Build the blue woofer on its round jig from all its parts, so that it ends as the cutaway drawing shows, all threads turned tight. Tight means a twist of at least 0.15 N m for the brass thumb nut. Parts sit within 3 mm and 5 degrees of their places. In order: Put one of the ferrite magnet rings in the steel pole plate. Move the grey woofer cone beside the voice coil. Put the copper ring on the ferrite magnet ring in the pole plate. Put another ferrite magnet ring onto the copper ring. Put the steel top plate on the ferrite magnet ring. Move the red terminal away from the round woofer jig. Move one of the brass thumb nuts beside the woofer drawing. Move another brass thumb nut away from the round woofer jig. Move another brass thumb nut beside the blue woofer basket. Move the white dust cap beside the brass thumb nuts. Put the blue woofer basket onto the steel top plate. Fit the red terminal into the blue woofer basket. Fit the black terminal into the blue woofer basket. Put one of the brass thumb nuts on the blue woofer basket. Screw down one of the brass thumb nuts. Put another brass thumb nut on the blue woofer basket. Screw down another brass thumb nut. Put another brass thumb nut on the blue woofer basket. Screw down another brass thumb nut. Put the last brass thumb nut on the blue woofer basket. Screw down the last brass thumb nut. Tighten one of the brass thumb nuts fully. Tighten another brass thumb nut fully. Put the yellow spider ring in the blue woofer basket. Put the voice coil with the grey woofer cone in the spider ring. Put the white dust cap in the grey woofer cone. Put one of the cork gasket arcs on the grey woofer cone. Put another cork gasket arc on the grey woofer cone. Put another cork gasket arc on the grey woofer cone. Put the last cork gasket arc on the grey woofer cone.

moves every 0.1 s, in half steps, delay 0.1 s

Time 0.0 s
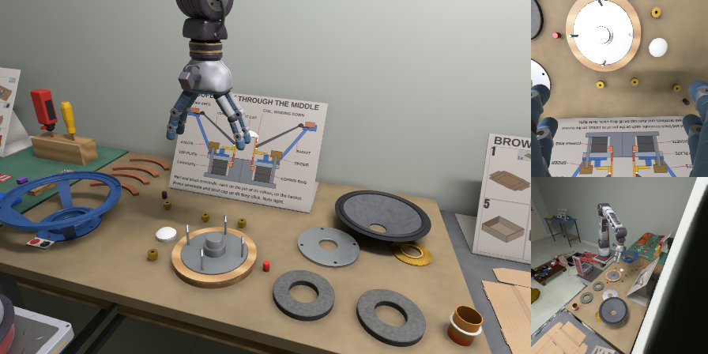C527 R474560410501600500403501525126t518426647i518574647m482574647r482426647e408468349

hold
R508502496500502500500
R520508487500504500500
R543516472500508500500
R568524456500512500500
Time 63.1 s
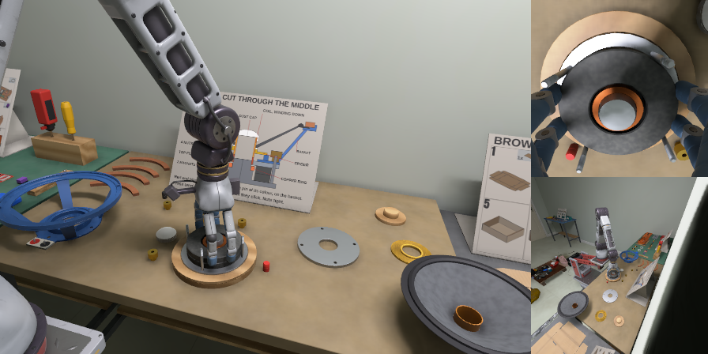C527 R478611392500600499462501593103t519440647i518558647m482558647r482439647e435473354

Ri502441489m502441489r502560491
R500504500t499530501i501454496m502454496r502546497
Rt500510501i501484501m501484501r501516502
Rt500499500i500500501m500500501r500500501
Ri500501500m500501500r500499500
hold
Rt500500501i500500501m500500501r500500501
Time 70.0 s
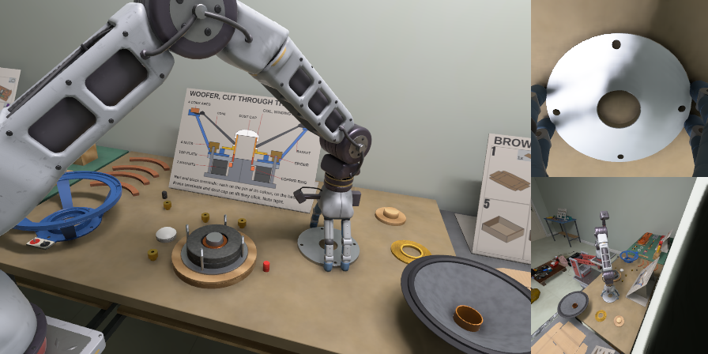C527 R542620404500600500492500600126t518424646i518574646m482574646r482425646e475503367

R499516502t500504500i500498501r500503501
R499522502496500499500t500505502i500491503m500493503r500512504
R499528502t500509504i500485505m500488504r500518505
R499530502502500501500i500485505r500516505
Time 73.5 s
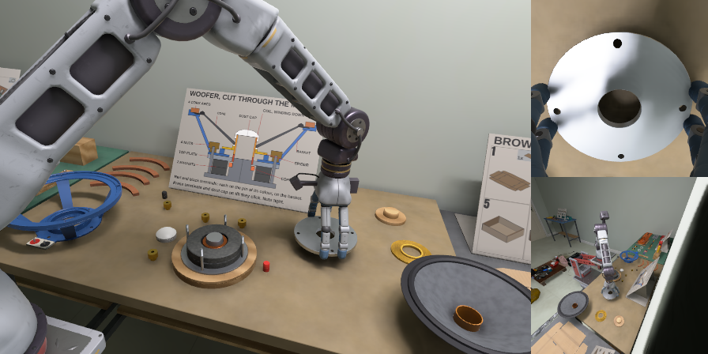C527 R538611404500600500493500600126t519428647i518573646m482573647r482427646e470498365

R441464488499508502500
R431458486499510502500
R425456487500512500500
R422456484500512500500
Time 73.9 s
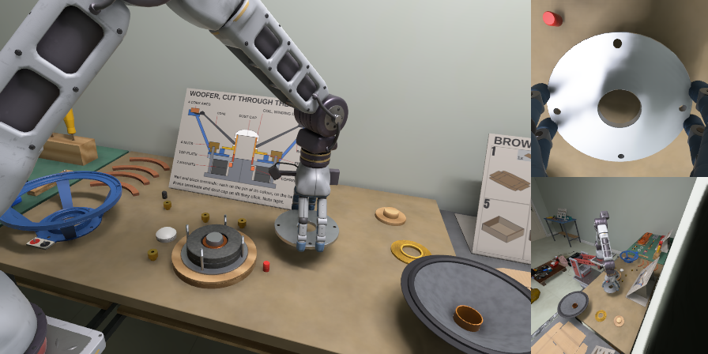C527 R526605401500600500500500600126t519428647i518573646m482573647r482427646e461489362

R421458486499512502500
R419468485499512502500
R416478485500512500500
R413486483500514500500
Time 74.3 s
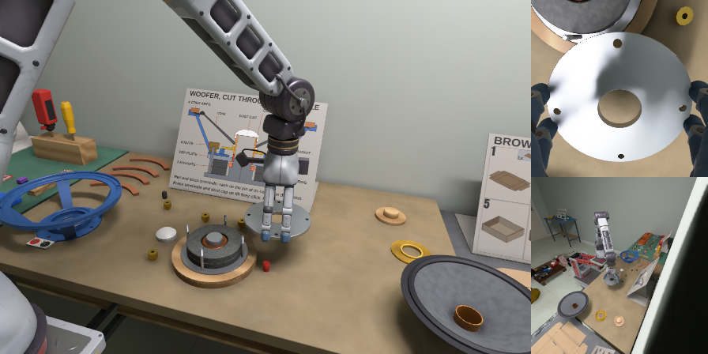C527 R509598398500600500509500600126t519428647i518573646m482573647r482427646e448479356

R413490483500514503500
R415494484500512503500
R419494485499512502500
R428492486499510502500
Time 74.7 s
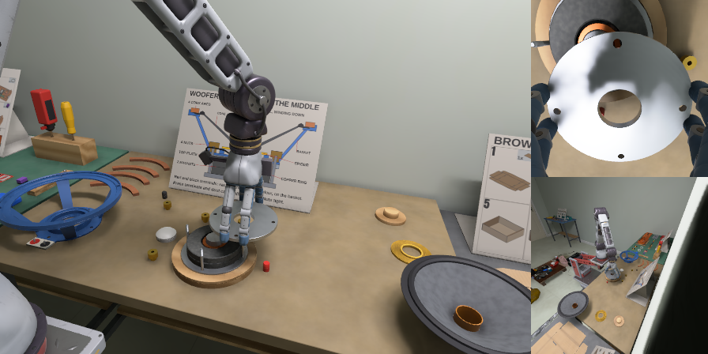C527 R491598394500600500518500598126t519428647i518573646m482573647r482427646e437473352

R441494488500510500500
R457500490500508500500
R470504493
R482508497
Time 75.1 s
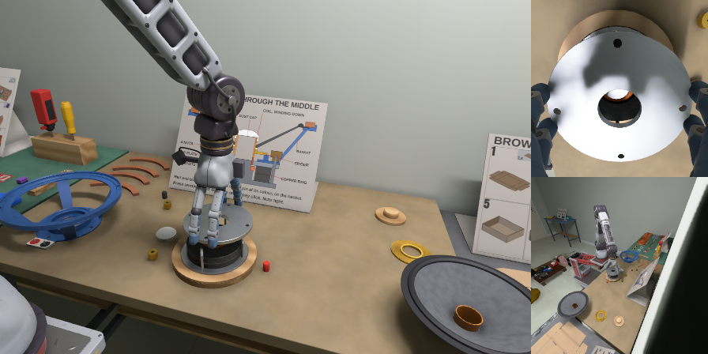C527 R480598392500600500525500597126t519428647i518573646m482573647r482427646e429470348

R493508500t499518504m500471506
hold
hold
hold
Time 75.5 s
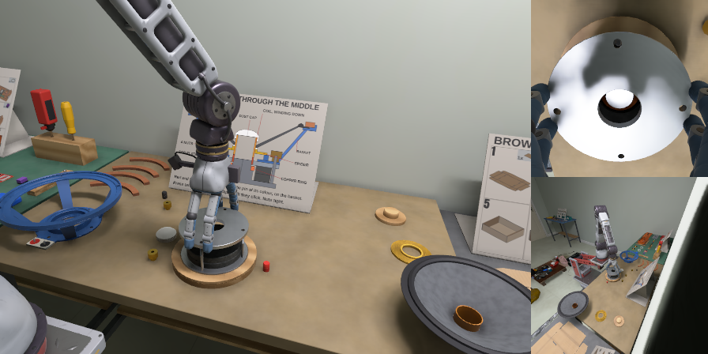C527 R478600392500600500525500597126t519428647i518573646m482573647r482427646e429470348

R498496499500502500500
R500498497
R500502497
R500506500
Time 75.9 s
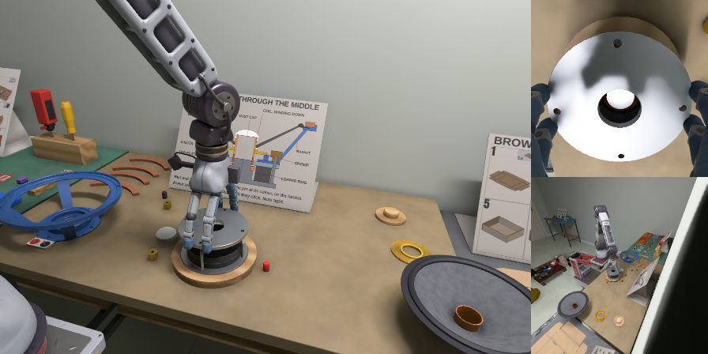C527 R478600391500600500525500597126t519428647i518573646m482573647r482427646e429470348

R500508500
R500508500
hold
hold
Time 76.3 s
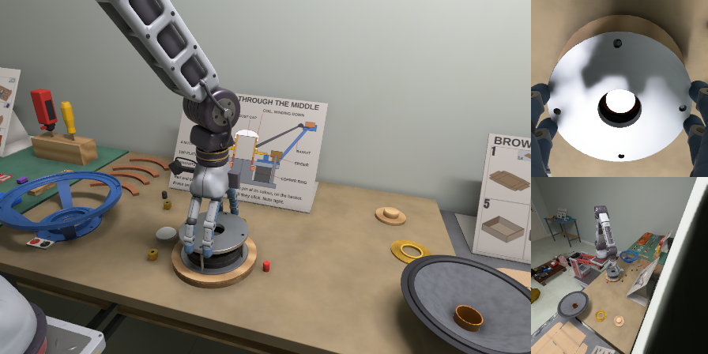C527 R478603391500600500525500597126t519428647i518573646m482573647r482427646e430471350

hold
hold
R500502500
R500510500
R500516500
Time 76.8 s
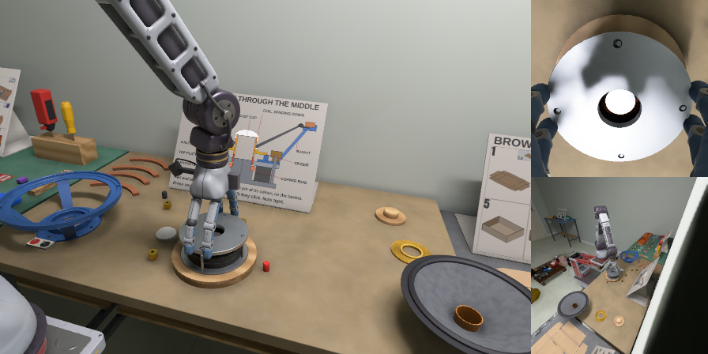C527 R478604391500600500525500597126t519428647i518573646m482573647r482427646e431471350

R498516499
R500514500
R500508500
R500502500
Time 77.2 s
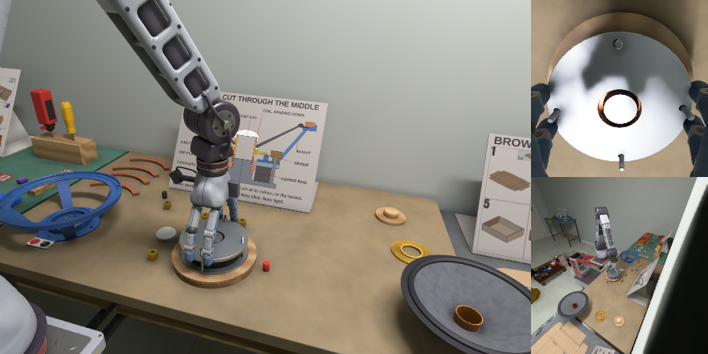C527 R478608392500600500525500597126t519428647i518573646m482573647r482427646e433472352

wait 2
R500506500t499509502i500484504m500486504r500516504
Rt500499500i500500501m500500501r500500501
Ri500501500m500501500r500499500
hold
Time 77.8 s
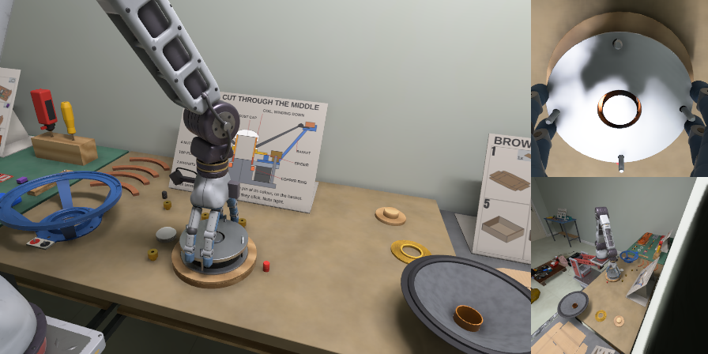C527 R478608392500600500525500597126t519426646i518574646m482574646r482426646e434472353

Rt500500501i500500501m500500499r500500501
Rt500499500i500501500r500500501
Rt500496497i500504498m500504497r500496498
Rt500492494i500507495m500509495r500493495
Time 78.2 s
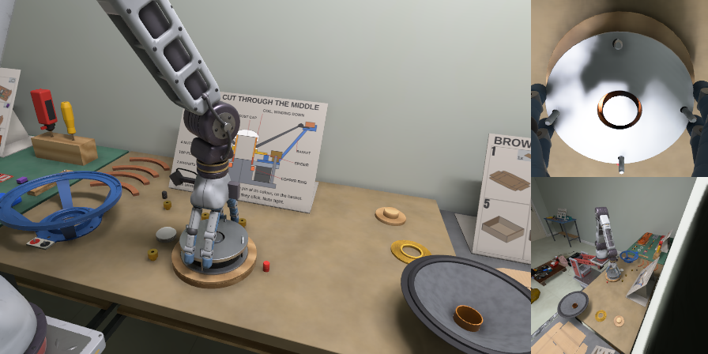C527 R478609392500600500525500597126t519424646i518576646m482576645r482424646e434473353

Rt499490493i500509494m500511493r500491494
Rt499490493i500511493m500511493r500489493
Rt499490493i500511492m500511493r500489492
Rt500490492i500512492m500511493r500488492
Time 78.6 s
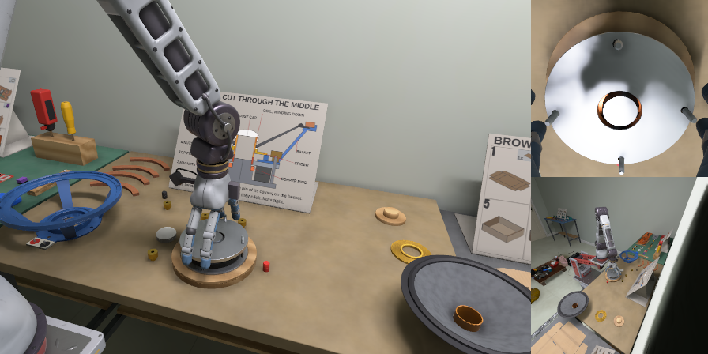C527 R478609392500600500525500597126t518414639i518585640m482586639r482415640e434473353

Rm500507495
hold
Rm500501499
hold
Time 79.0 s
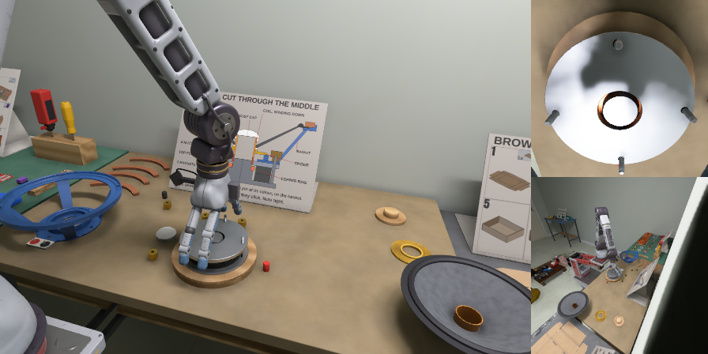C527 R478609392500600500525500597126t518404631i518596632m482596633r482404633e434473353

R500494500
R500484500
R500470500
R500454500
R500450500
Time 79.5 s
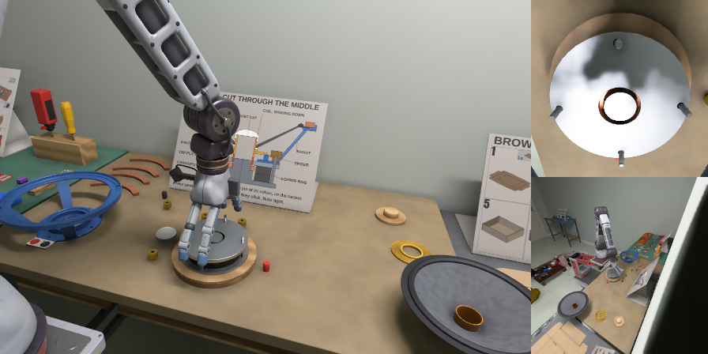C527 R478606391500600500525500597126t518404631i518597632m482596633r482403632e432472351

R500460500
R500476500
R500488500
hold
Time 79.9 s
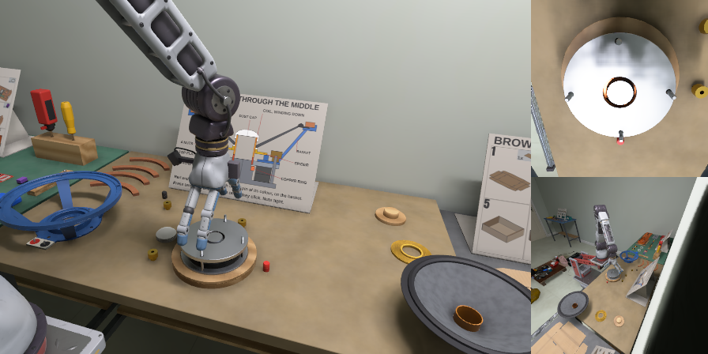C527 R478597391500600500525500597126t518404631i518597632m482596633r482403632e427469347

hold
hold
Rt500503503i500497502m500497502r500503502
Rt500510508i500490507m500490507r500510507
Rt500517513i500482512m500483512r500518512
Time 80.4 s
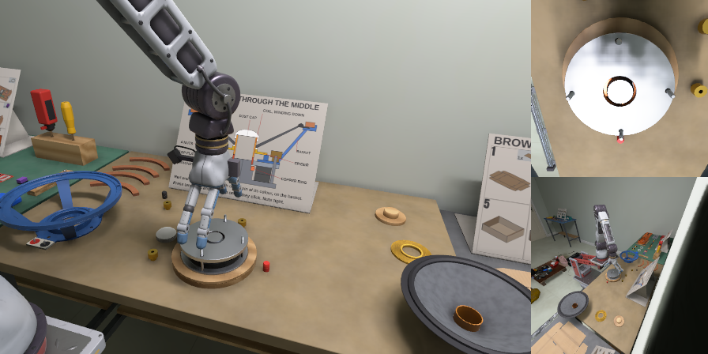C527 R478597391500600500525500597126t518406633i518595633m482594634r482405633e427469347

Rt500518512i500481512m500482512r500519512
Rm500487508r500514508
Rt500506503
hold
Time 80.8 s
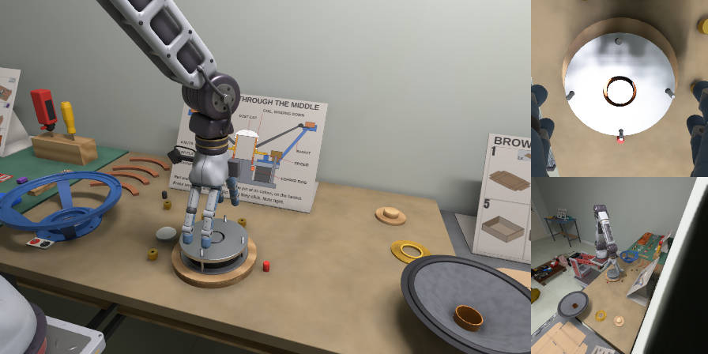C527 R478597391500600500525500597126t518425646i518576646m482576646r482424646e427469347

hold
R507500498500516500500t500502500i500497500m500497500r500502500
R515500496500534500500t500505500i500494500m500494500r500505500
R524502495500554500500t500508500i500492500m500492500r500508500
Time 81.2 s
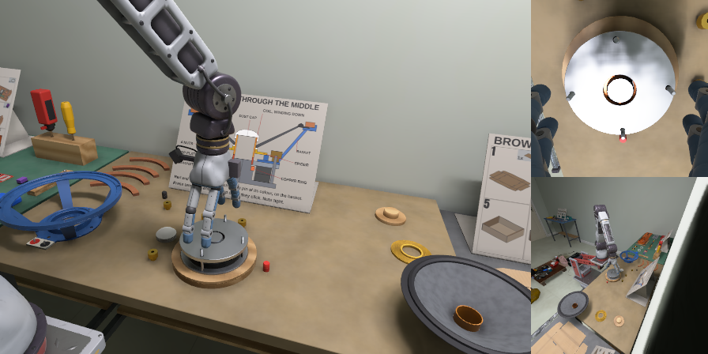C527 R479597391500600500533500595126t518428647i518572647m482573647r482427647e427469347

R529502494500570500500t500510500i500491500m500491500r500510500
R533500492499578502500t500510500i500490500m500490500r500510500
R533500492499578502500t500507500i500490500m500489500r500510500
R533502492500578500500t500505500i500489500m500489500r500510500
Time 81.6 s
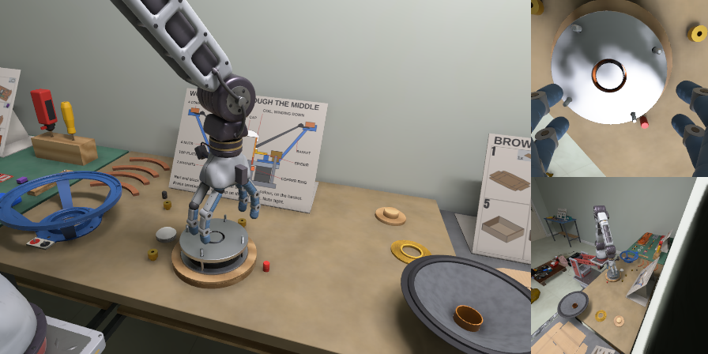C527 R485597390499600500574501567104t518440647i518560647m482560647r482440647e431470348

R533500492498578499500t500505500i500489500m500489500r500511500
R533500492497578500500t500506500i500489500m500489500r500511500
R535502494497578500500t500507500i500489500m500489500r500511500
R533502492497578500500t500508500i500489500m500489500r500511500
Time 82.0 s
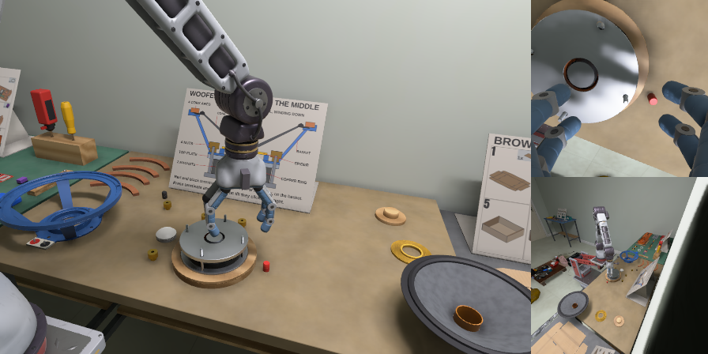C527 R492597388498600499599502517084t518447647i518547647m482547647r482453647e435472348

R533500492498578499500t500508500i500488500m500489500r500511500
R533500492498578499500t500508500i500488500m500489500r500512500
R533500492497578500500t500509500i500488500m500489500r500512500
R533502492497578500500t500509500i500489500m500488500r500512500
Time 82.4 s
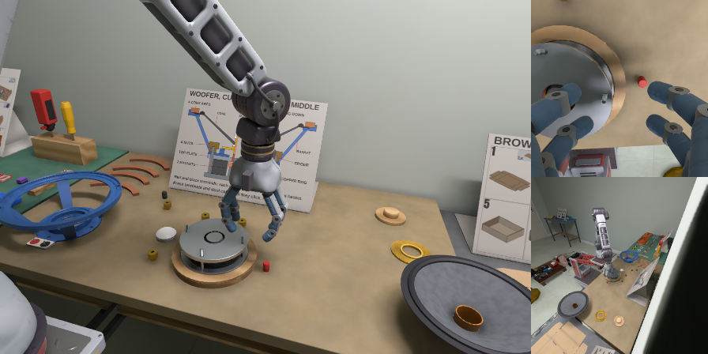C527 R499597387498600499592502462059t518457647i518533647m482534647r482466647e439473349

R533502492497578500500t500509500i500494500m500489500r500511500
R533504492498578499500t500510500i500494500m500494500r500506500
R533512492498578499500t500511500i500495500m500496500r500504500
R529538494497570500500t500511500
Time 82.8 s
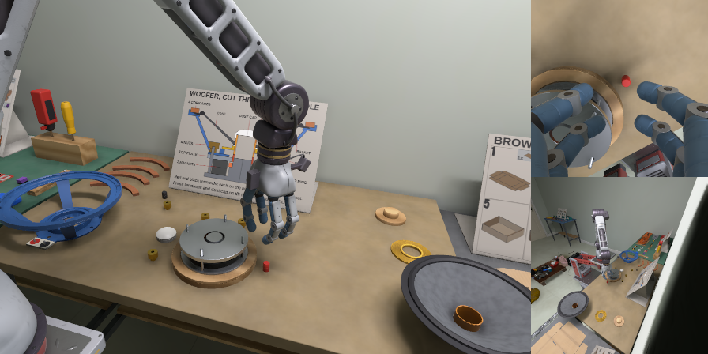C527 R506598385497600499557501418038t518470647i518524647m482523647r482478647e444475350

R524564495497556500500t500504499i500493498m500493498r500507498
R515566496498534499500t500501500i500499500m500499500r500501500
R507548498500516500500t500502499i500498499m500498499r500501499
R500526500t500502500i500502500m500503500r500497500
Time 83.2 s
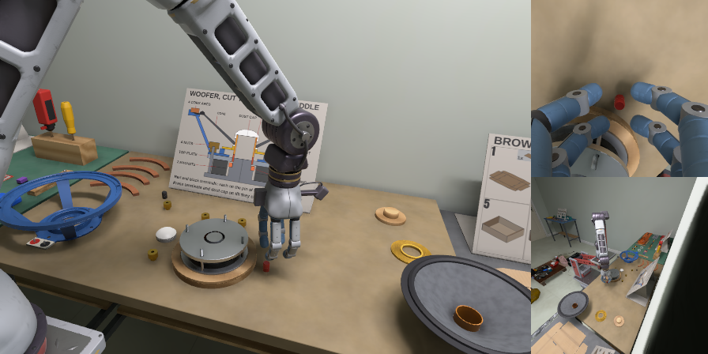C527 R511609384497600499526500403026t518477647i518519646m482519646r482481646e453481353

Rt500502500i500502500m500502500r500498500
R500500500
hold
R500502500
R500512500
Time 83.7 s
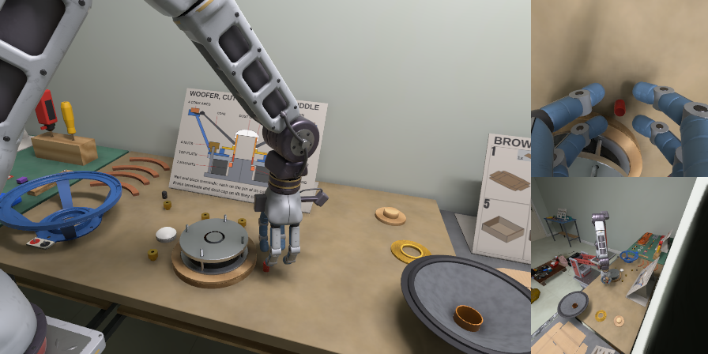C527 R511612384496600499525500403026t518479647i518521646m482520646r482479646e455482354

R502522501498500499500
R503526500
R500522500
R500514500
